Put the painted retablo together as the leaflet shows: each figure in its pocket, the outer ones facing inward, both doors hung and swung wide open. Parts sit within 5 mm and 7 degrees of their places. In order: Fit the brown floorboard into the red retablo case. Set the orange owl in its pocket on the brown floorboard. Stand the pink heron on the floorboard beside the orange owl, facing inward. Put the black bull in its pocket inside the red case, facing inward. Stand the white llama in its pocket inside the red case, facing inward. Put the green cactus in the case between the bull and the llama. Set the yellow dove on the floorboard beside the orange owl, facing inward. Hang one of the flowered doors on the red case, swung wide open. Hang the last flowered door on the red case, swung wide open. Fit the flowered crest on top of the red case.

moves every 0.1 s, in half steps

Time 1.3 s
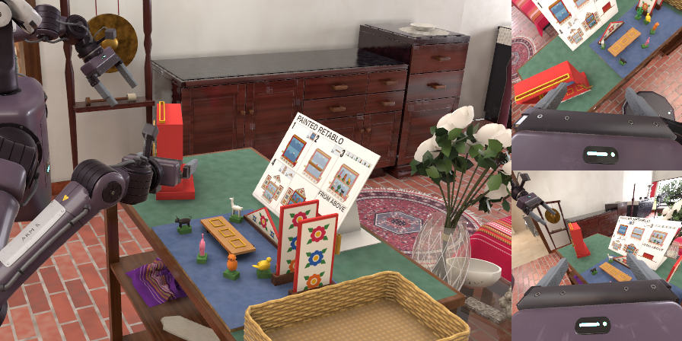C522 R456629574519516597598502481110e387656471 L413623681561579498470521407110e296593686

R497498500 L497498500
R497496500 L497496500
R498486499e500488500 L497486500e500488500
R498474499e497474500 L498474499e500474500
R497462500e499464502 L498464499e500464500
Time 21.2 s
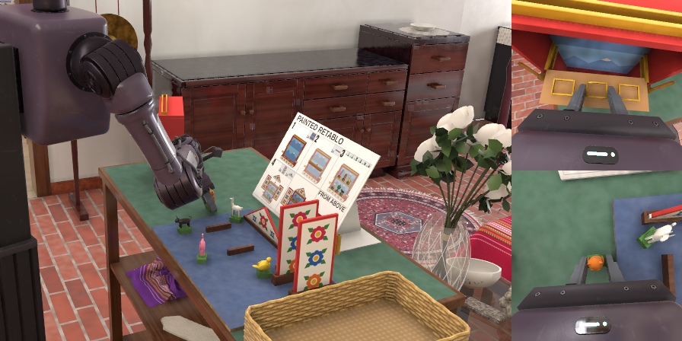C522 R474707682537591520547500412033e460646581 L420675750565576510516500401041e316582718

L532496504500506500500e533510516
L535498503500504500500
L535496503
R500500497 L532498501
R498504496 L527498500
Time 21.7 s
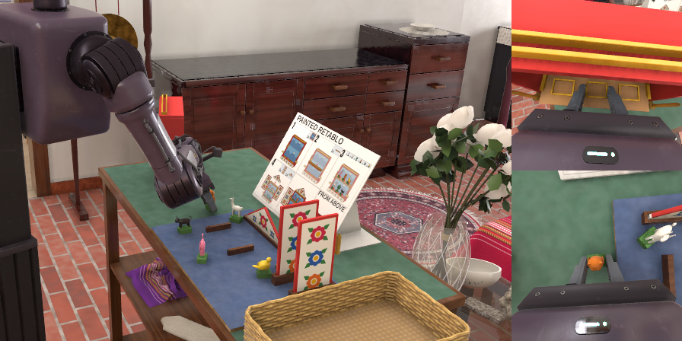C522 R474707682537591520547500412033e460646581 L430675752565575508512500401041e324584722

R497508498 L523496499
R497510498 L518496499
R497506498 L514496498
R500504497500500500500 L508498499
hold
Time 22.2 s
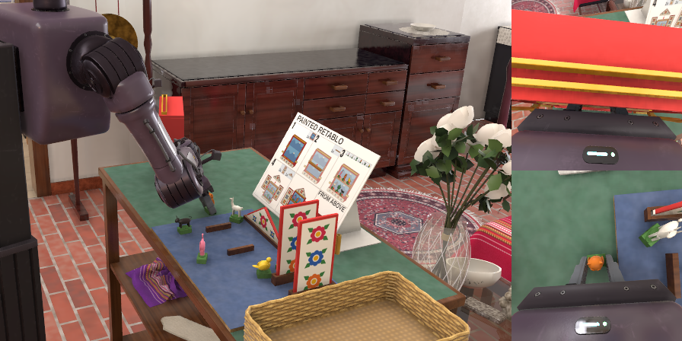C522 R474709682537591520547500412033e460646581 L435675753565575508512500401041e328584723

hold
hold
R498500496500500500517 L500498497500500500510
hold
R500500497
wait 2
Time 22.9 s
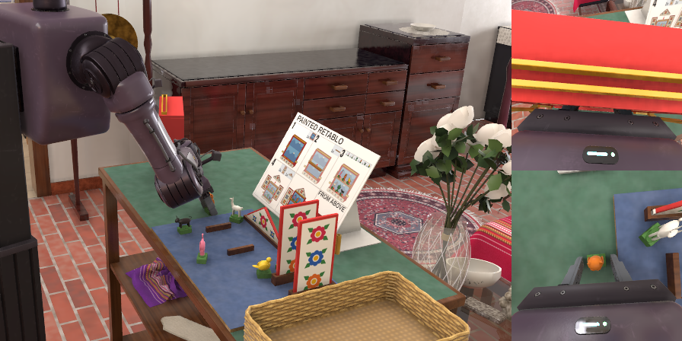C522 R473709682537591520547500412050e460646581 L435675753565575508512500401051e328584723

hold
R498492496 L495492496
R494484495 L489486495
R487470491 L479472495
R482454487 L465458494
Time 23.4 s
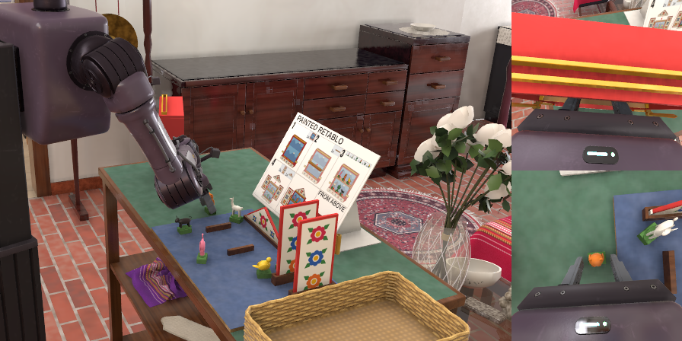C522 R472706681537591520547500412050e460646580 L433672752565575508513500401051e324583722

R478444479500502500500 L452450487
R478446466500504500500 L444452482
R481454451500508500504 L438464470
R486464438500512500500 L431484452
R491474421500516500500 L443500436501498498500
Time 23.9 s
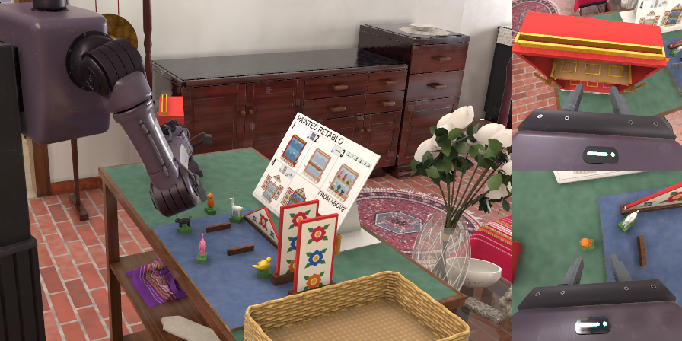C522 R467693671538591518542501409050e459647571 L416662746565575508513500401051e306581712

R494484406498520499500 L468516422501496496500e459504465
R497490396498522499500 L492530412502492494500e478506476
R499492393500522500500 L511538407504490491500
R497492392500524500500e517470419 L521540404503490490500
R496494393500524500500e519462423 L521542404503490490500
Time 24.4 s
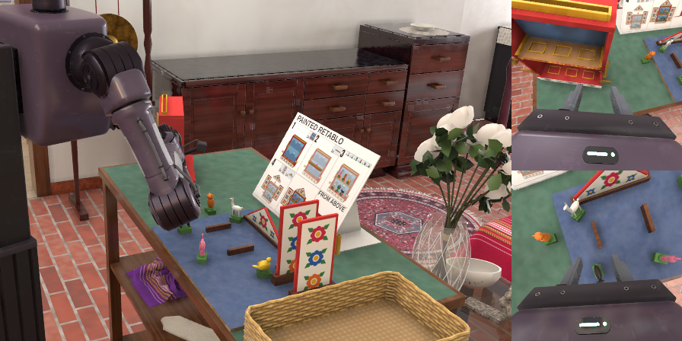C522 R465689643541590510522501403054e462643549 L415670722569571515520501402051e301582708

R496494393500524500500e518458421 L520540405503490490500
R496492390498524499500e517452423 L520540405503488490500
R496492393497522500500e516444427 L526540410504488488500e574562541
R497494399499522502500e517438433 L536538417503490490500e582584533
R497496416500518500500e515444446 L545540424503488490500
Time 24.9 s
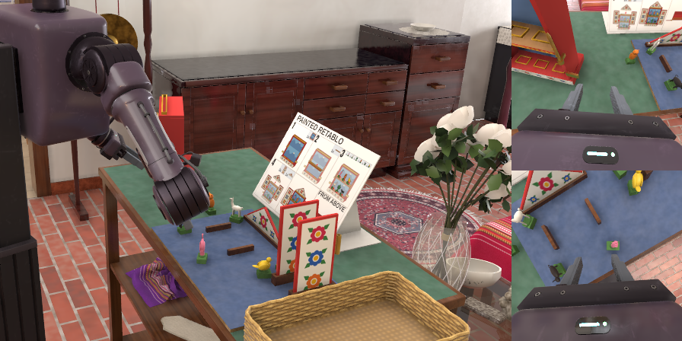C522 R464687614542591501500501400054e467628528 L421682697574564524530501405051e318595718

R497496443498512499500 L557536435504488491500
R498498469498506499500 L567536445504490491500
L578534458503490490500
R498500496 L585534465503490490500
L591534470504490491500
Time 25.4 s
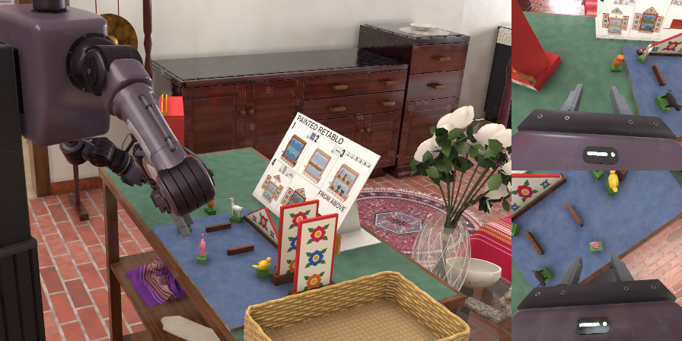C522 R464687606543590498495500400054e469622523 L441693684576556533540500408051e346621715

L593532471503490492500
L589530473503492492500e583548454
L574524480502494494500
L549516487501496496500
L523510492
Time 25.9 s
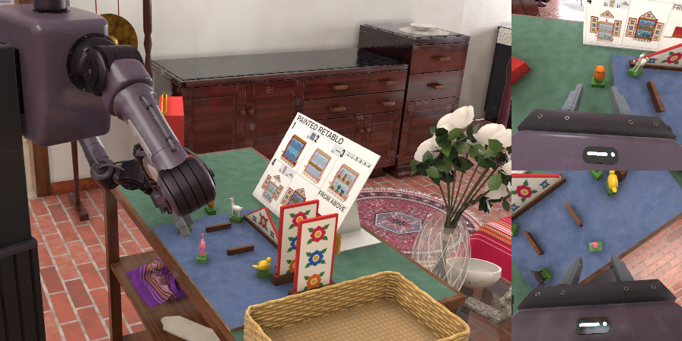C522 R464687606543590498495500400054e469622523 L463700677577550540546500411051e365633704

L507502498501498498500
hold
hold
hold
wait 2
R494500501 L496498502
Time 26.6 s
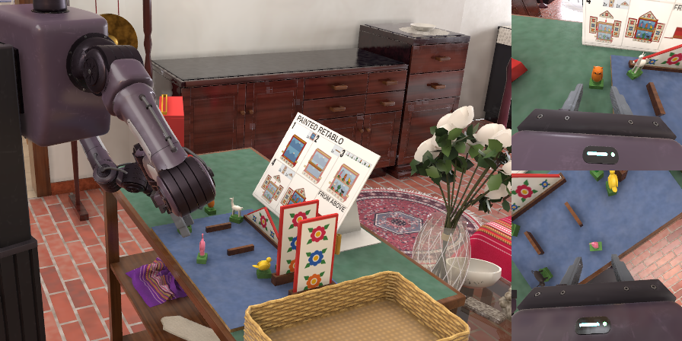C522 R464687606543590498495500400054e469622523 L465701677577550541547500412051e366634703

hold
hold
hold
R503506500
R507516500 L498500499
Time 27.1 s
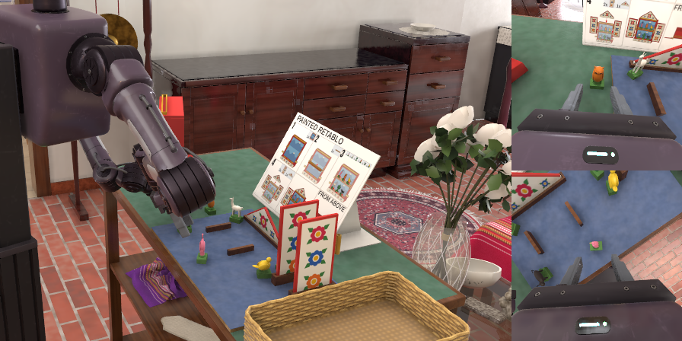C522 R464688606543590498495500400054e469622523 L464701677577550541547500412051e366634703

R513532499 L505504504
R519544501 L512510507
R523552499502502501500 L523518512
R523554499 L533524516
R520546500500500500500 L529522514499502502500
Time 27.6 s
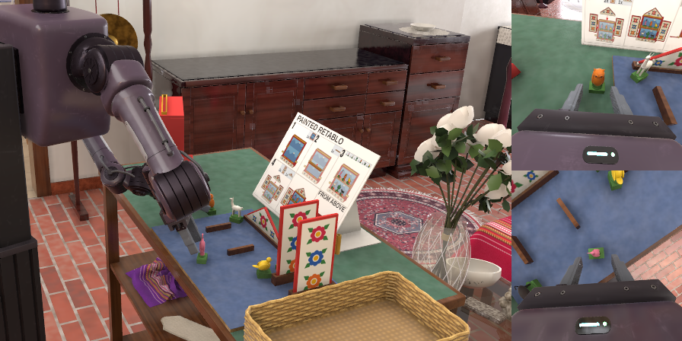C522 R469699606542591498494500400054e467624523 L469704680577549541547500412051e368635701

R517536500 L522516511
R510524500 L513510509
R503512500500500500460 L506504505498500499460
R498504499500500500460 L502500501498500499460
R498500499500500500460 L500498500500500500460
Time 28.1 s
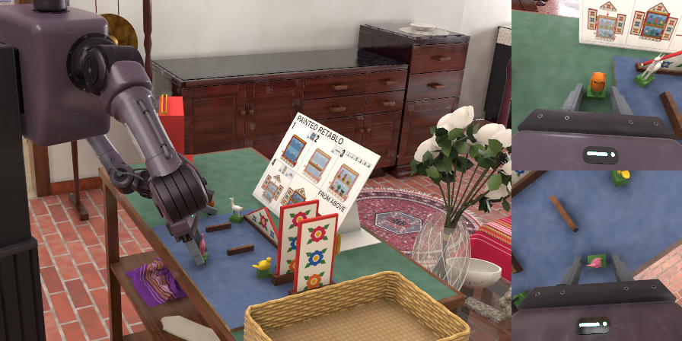C522 R473706606542591497494500400050e466626524 L474708682577550540546499411051e369635700

R498500499500500500460
R497500500500500500464 L497498500
L497500500500500500461
hold
hold
R497498500 L498496499
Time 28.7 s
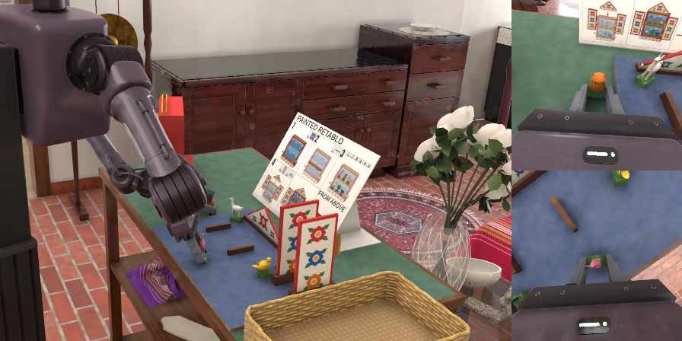C522 R473706606542591497494500400033e466626524 L474708682577550540546500411033e370635700

R497486500 L498484499
R496472502501498498500 L493468502
R490462510500488500500 L470458508501502498500
R484456525500478500500 L447456515501504498500
R473460544500462500500 L423460521500508500500
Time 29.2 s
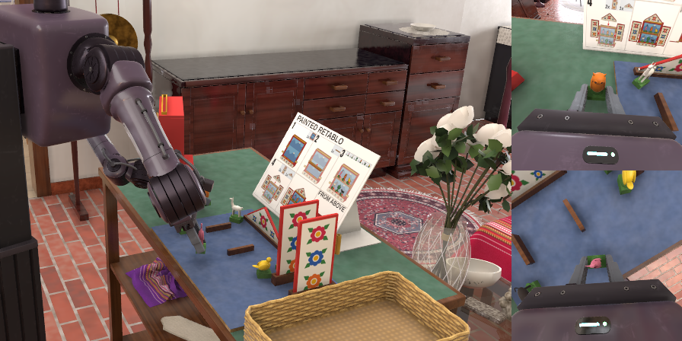C522 R472700608542591500500500400033e465625522 L470701683577550539545500411033e364631706

R467466562500446497500 L407464526500510500500
R460472568500440500500 L400468528501508498500
R460472568500440500500 L400470528501508498500e418446534
R458474564500440500500 L398468527501510498500e416436530
R460474565502438501500 L402468530500510500500
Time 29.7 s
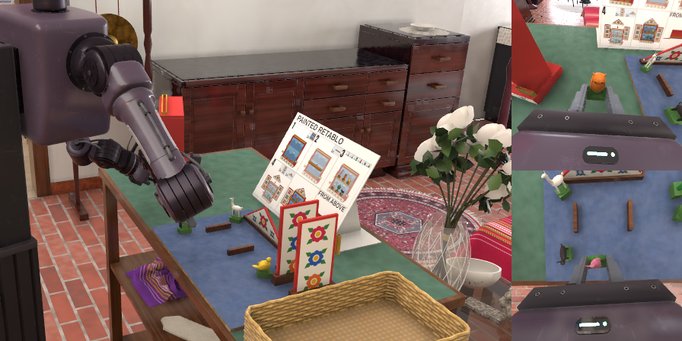C522 R462690627536590523555499417033e468629529 L441690691581550532537500407033e341616717

R458482564502438501500 L410468536500510500500
R461486563500440500500e431558524 L421468544501510498500
R462492566500440500500e418562534 L434468553500510500500
R458500564500440500500e419560547 L448468564500510500500
R460506562500440500500e435552562 L463468574500510500500
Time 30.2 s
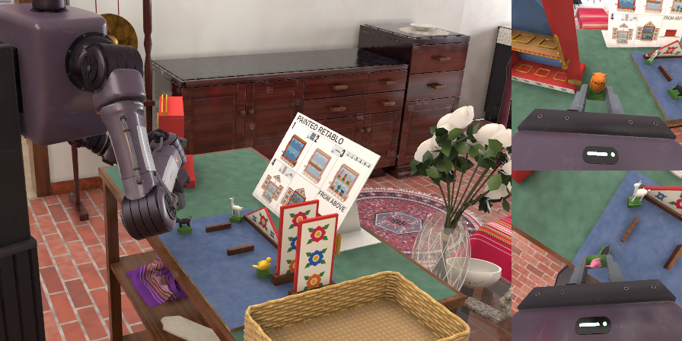C522 R451688645517591539592499462033e448644537 L421682705583550524528500404033e317595717

R461514561500440500500e450544572 L474468583500510500500
R461520561502440501500e472534579 L484466593500510500500
R459526559502440501500e493524581 L492466599500510500500
R459526557500440500500 L495464598500510500500
R459526557499440502500 L495466598500510500500
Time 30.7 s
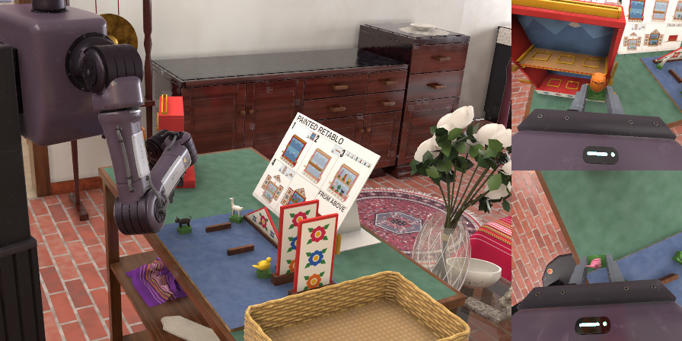C522 R440694663493591542598499519033e443652558 L417673731585550516518500402033e305584711

R460526555499440502500 L500472589500508500500
R462528552500444500500e523494581 L509478576502508501500
R473534537502458501500 L523488557502506501500
R486538519502476501500e524492528 L533498536
R496534505500490500500e526494509 L543506519
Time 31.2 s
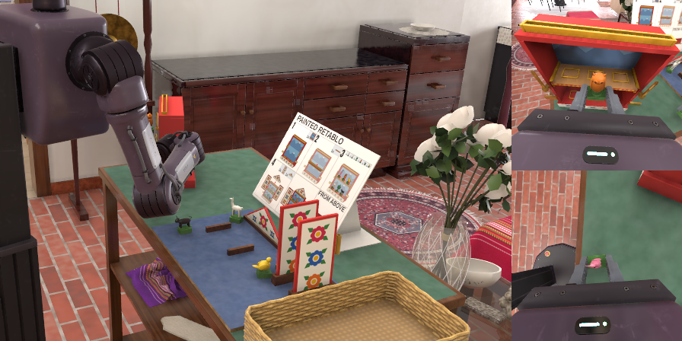C522 R431703675475591534580500560033e449651575 L421669751586550510512500401033e310585714

R501526498e519494501 L551510508
R500512497e510496500 L555508503
R500502497 L550504502500500500500
L538502503
L523500499
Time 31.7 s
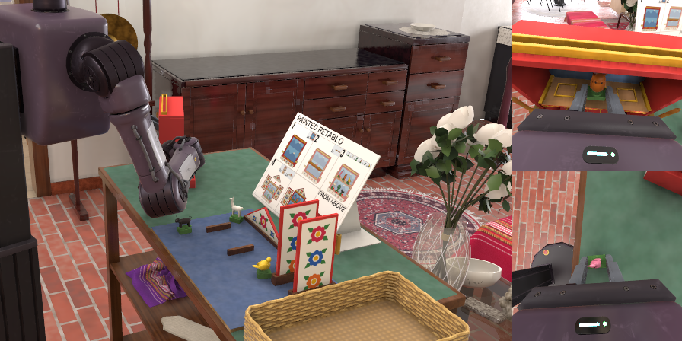C522 R431707675475591533580500560033e452650575 L434671753586550510512500401033e320589720

R500498497 L510498497
hold
hold
hold
hold
L502498497
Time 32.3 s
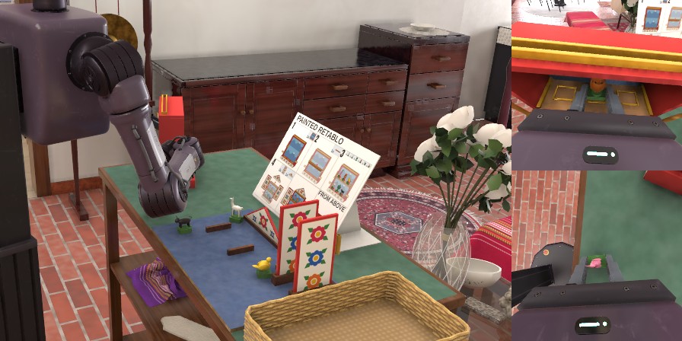C522 R431707675475591533580500560033e452650575 L436671753586550511512500401033e321589720

R501498496
L501498496
hold
hold
hold
R501500498 L500500497501500498500
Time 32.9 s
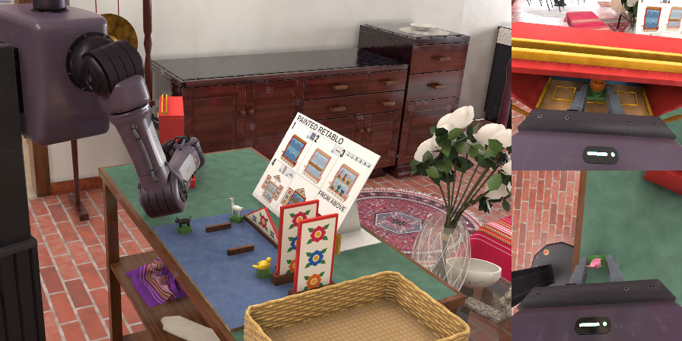C522 R431707675475591533580500560033e452650575 L436671753586550511512500401033e321589720

R501504498e515496503 L500502497501500496500
R501506498e520492503 L500504497
R501508498503498500500e516494502 L500506497
R500506500e509496501 L501504496
R500506497e503498502
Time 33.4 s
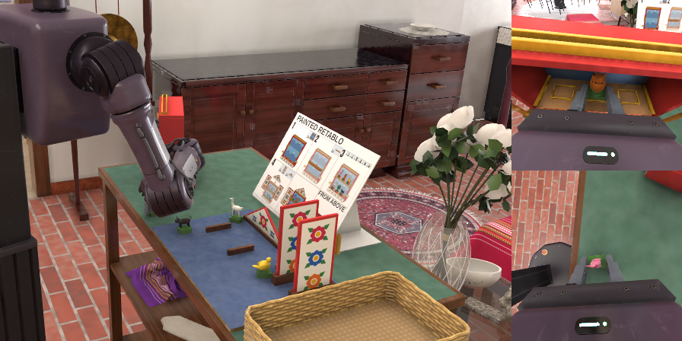C522 R432709675475591534579499561033e455649575 L436673753587548511512500401033e322590720

hold
hold
R500500497500500500517 L500498497500500500510
L500498497500500500508
hold
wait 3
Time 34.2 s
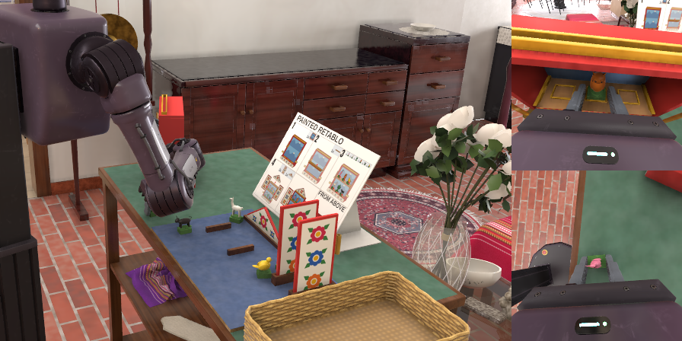C522 R432709675475591534579499561035e456649575 L436673753587548511512500401041e322590720

hold
hold
L498496496
R502490494 L491492496
R505478489 L479486495
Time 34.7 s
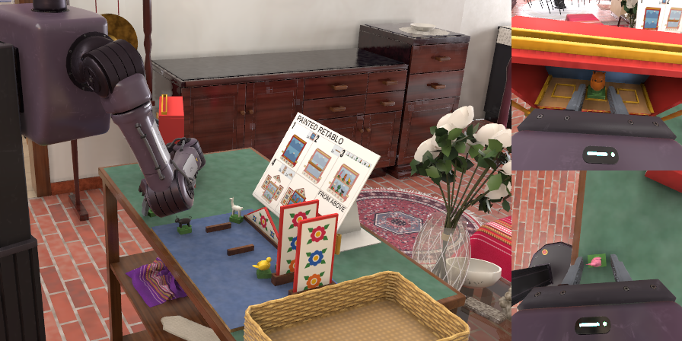C522 R432708675475591534579499561050e456649575 L435672753587548511512500401041e321590720

R510460483 L463478490
R514444478 L449472485500502500509
R519440474499504502500e528488503 L447478474502508501500
R522444474494508501494e547478507 L452488457502512501500
R524454473489516502500e549474514 L462506437500518500500
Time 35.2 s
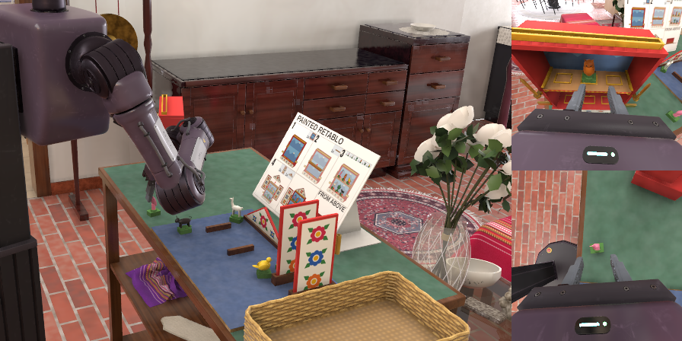C522 R437693669476591533582501557050e462646573 L421668745587549505506501400045e310585714

R526466474485524504500e547472520 L471520422500526500500
R528482476479534505500e566458526 L478530407500530500500
R530492475474544506500e580438533 L484536397500534500500
R532498474470550508500e577428537 L486544393500536500500
R533502472467552508500e565426540 L492544395500538500500
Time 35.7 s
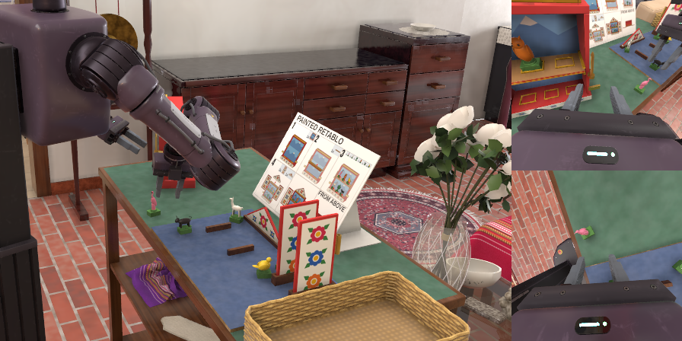C522 R445690662481596519597515520044e480633579 L416678719585549478475501403050e309585713

R533504472466554505500e553430539 L500548398499540502500
R532502474468554506500e540436537 L509550403499544502500
R532502474468554506500e532444531 L517554406502546501500
R530502472468552506500e525448530 L525556412502546501500
R528502471467552508500e520454527 L530556415500548503500
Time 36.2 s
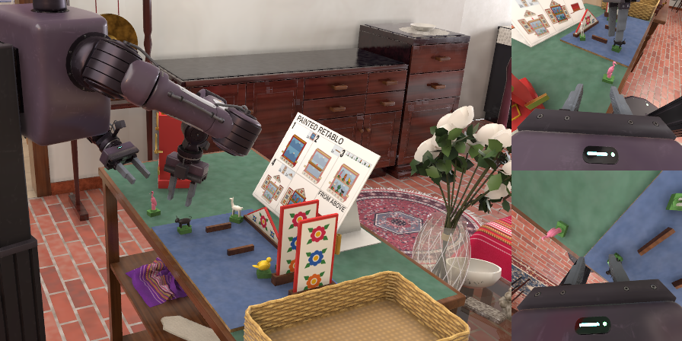C522 R453691655479598498592519464044e491616588 L421693693567549445437500423050e324594721

R527502473467552508500e515458523 L533552425502546501500e607538523
R527502473468554506500e512460521 L526540444502534501500
R526500474468552506500e510460520 L518524466502520501500
R523500475471550506500e510458520 L506510482500510500500
R521500478474546506500e509460519
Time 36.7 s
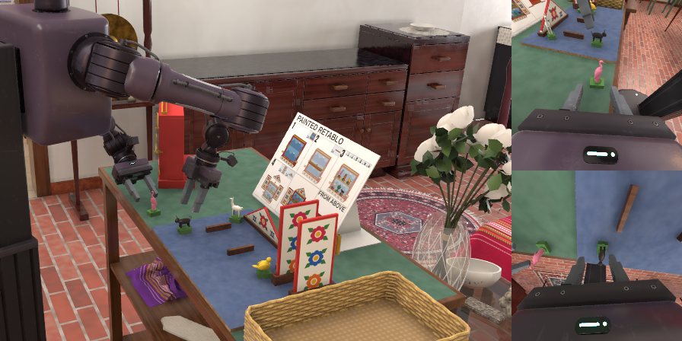C522 R461692649468593482561506421044e495604593 L426701683553550431420500440050e343601724

R516498482479534505500e504470518
R510498490486522502500e501480516
R505500494494510501500e500490510
hold
R500500497500500500500
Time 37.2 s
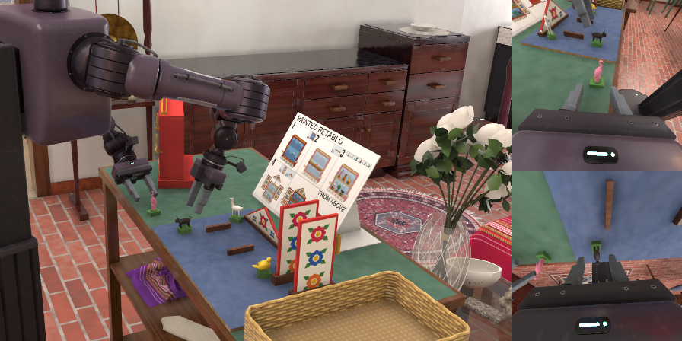C522 R463692647463591479549500413044e496599595 L426701683553550431420500439050e343601724

hold
R498498496
hold
hold
R496508495 L504504491
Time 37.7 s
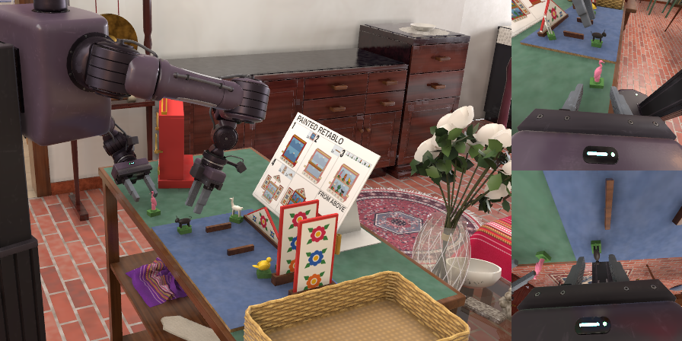C522 R463692647463591479549500413044e496599595 L426701683553550431421500439050e343601724

R492518494e496500505 L510510483
R485534489e495496514 L519516474
R481546489e493498512 L525520466
R479548487502502501500e493510510 L521520468500498503500
R484540488 L518514476
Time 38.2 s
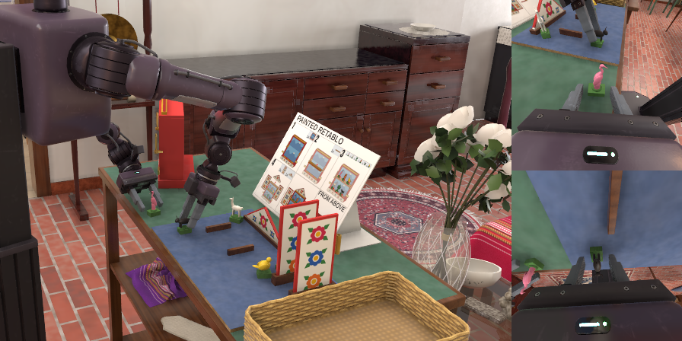C522 R458703645463591480548500412044e495600597 L431706676553550431421499439050e348606723

R489528492 L510510483
R492516494500500500460 L505506489501500498460
R495504496500500500460 L502502494501500498460
R498500496500500500460 L500500497500500500460
R500498497501500498461 L500498497
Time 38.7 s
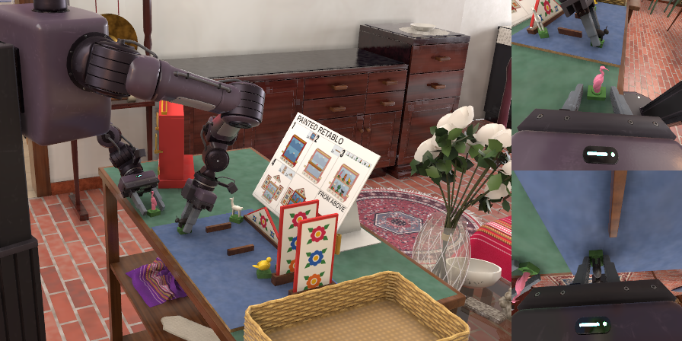C522 R457706644463591480548500412023e494603597 L433708674553550432421500439043e350608722

hold
L500498497500500500464
R500496497 L500496497
R500486497 L498484499
R498472499500502500500 L496470502
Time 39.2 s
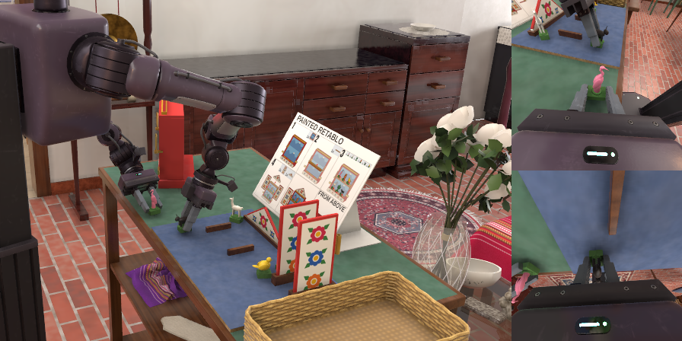C522 R457704644463591480548500412023e494602596 L432706674553550431421500439033e349607722

R495466506500514500500 L489456519500492500500
R488466516500528500500 L478448541500482500500
R483478527500544500500 L466450564500472500500
R477494535502556501500 L457454580500464500500
R476500540502564501500 L454454587501462498500
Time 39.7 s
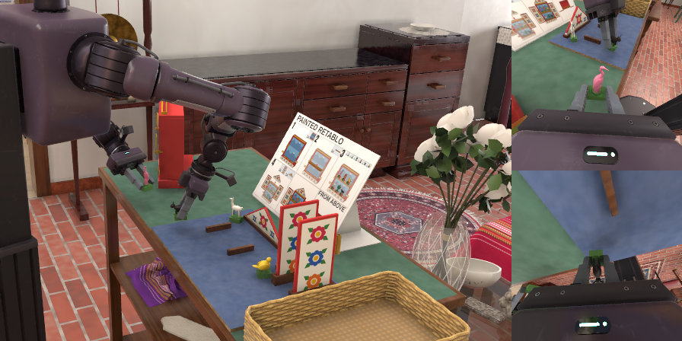C522 R453699651458591495512500401023e496603590 L424693690568551446438500422033e331597722

R478500541500566500500 L455456589501464498500
R479500542500564500500 L464458590498464499500
R481500540502564501500 L470460592498466499500
R482500539502564501500e494522481 L475462596500468500500
R482500539500564500500 L482462599500468500500
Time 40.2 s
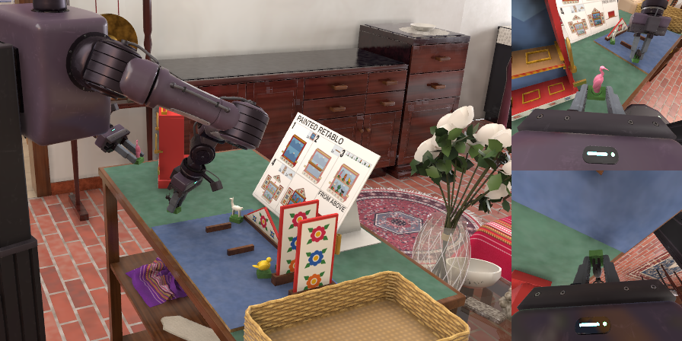C522 R447699663463591520451500413023e495610583 L415682717581550471467499406033e312588715

R482500539500564500500 L490462602501470498500
R482500539500564500500 L496464604501470498500
R484498538501564498500 L501466604500470500500
R486498537501564498500 L501466604500472500500
R484500535502564501500 L499466606502472501500
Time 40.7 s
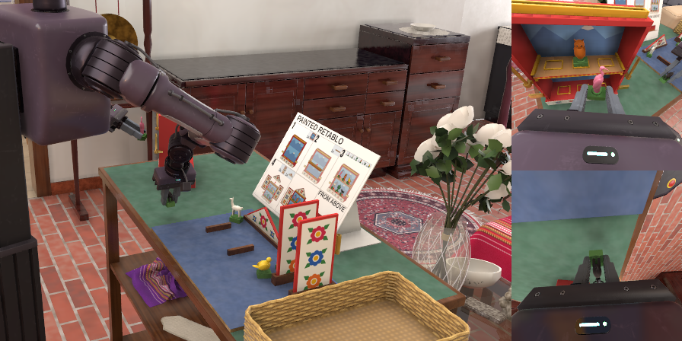C522 R443700674482591538410500457023e491619582 L414672747587550495494500400033e309585713

R485504534502560501500e476528527 L502466603502472501500
R488514526501546498500 L505472588500476500500
R492526514501530498500 L511480570500480500500
R496530505500514500500 L519492541503488500500
R501526498500504500500 L525502516
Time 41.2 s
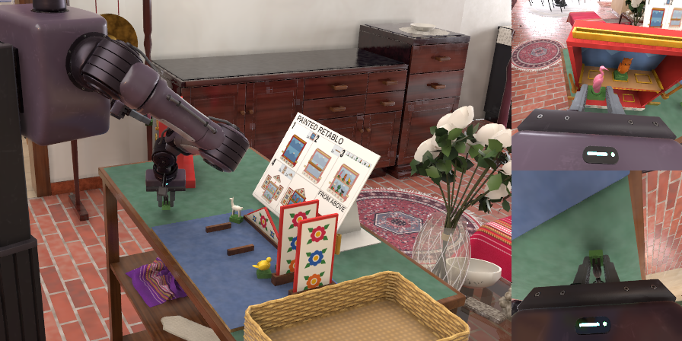C522 R441706680495591542401500488023e485625587 L417668767586550510512500401033e312586715

R502512497 L529508504500498500500e531508518
L529510501e531504518
R498500496 L529508501e533512516
L529508501
L530506500
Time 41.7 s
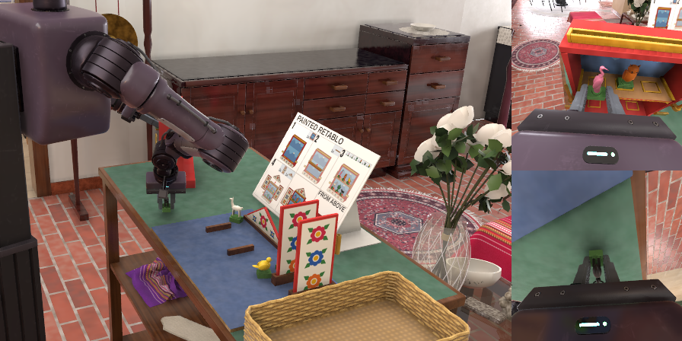C522 R441707680495591542401500488023e484625587 L426671768586550510512500401033e319588719

L532500501
L533498499
L529498501
L523500499
L516500499
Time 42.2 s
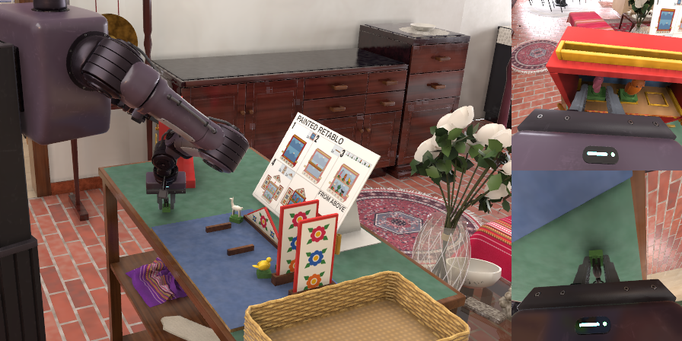C522 R441707680495591542401500488023e484625587 L433671769586550510512500401033e325590721

hold
L502498497
hold
hold
R501502498 L498500496501500498500
R501504498 L498502496
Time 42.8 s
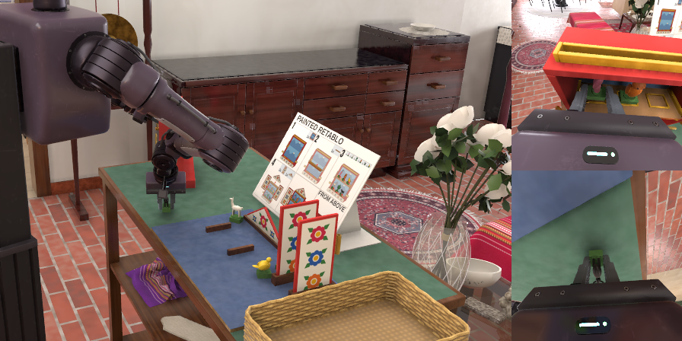C522 R441707680495591542401500488023e484625587 L434672769586549511512500401033e326591722

R498508499 L500504497501500498500
R498510499 L500504497
R500508497 L500504497
R502504497502500501500
L501500496
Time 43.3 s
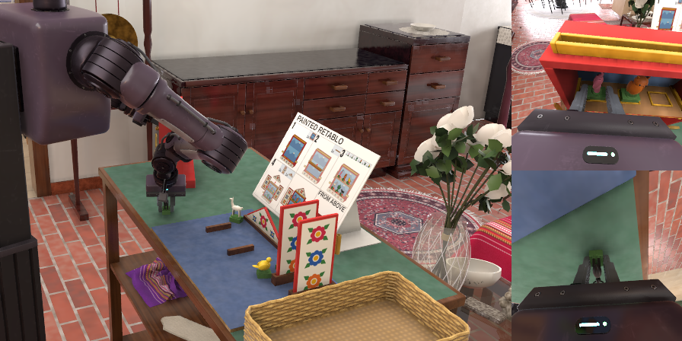C522 R441709680495591542401500488023e484626587 L434673769587549511512500401033e326592722

hold
hold
hold
R501500498500500500517 L500498497500500500510
L500498497500500500508
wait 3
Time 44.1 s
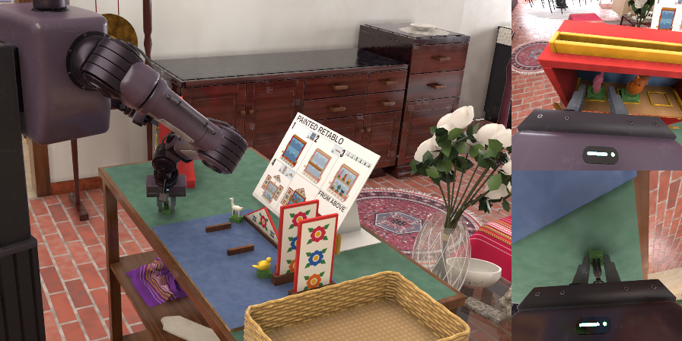C522 R441709680494590542401500488032e484626587 L434673769587549511512500401041e326592722

R500500497
hold
hold
R501492496 L495494496
R500484493 L486490495
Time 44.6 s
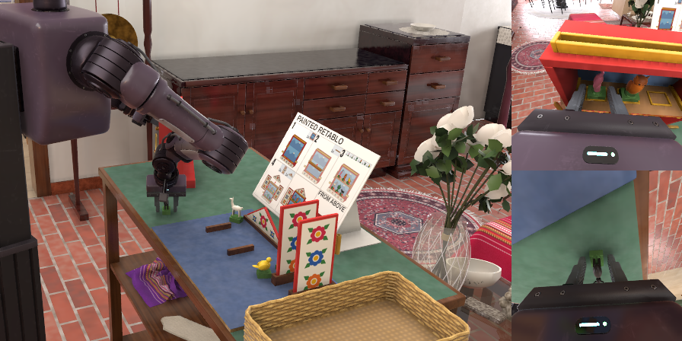C522 R441708680494590542401500488040e484626586 L433673769587549511512500401041e326592722

R502472484 L473482493
R503456475498498499500 L455474490
R511448468498494496500 L447472481500500500516
R518448466499486492500 L449478468
R527460463498476486500 L459490451
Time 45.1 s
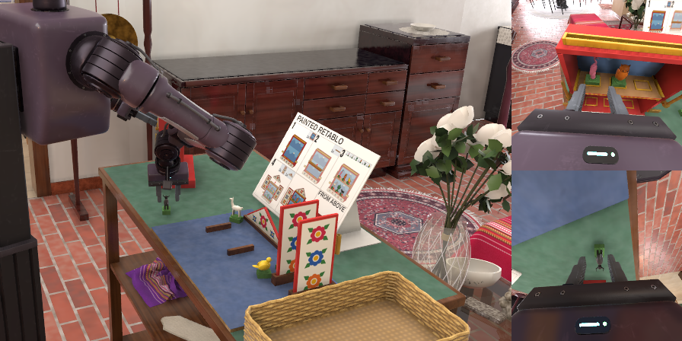C522 R444696673496591541402504480040e489622581 L421668763587549511513500401047e315586717

R540470462494466481500e530460492 L472504433
R548478461493456475500 L481516417
R554484460493450472500 L487526406
R556486457491448471500 L490530399
R556488457492448470500 L491532394
